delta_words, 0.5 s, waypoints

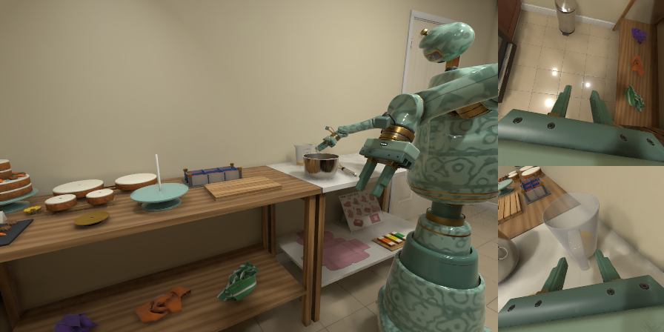R 485 261 1626, -82 56 -5, -7 0 100, 52. L 279 183 525, -49 85 -19, -36 0 93, 36. Base. Camera 1222, -1 22 97, 100 3 0

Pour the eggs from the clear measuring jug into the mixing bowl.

R left 26 down 21 near 2 ccw 1 L right 1 near 1 B500500500
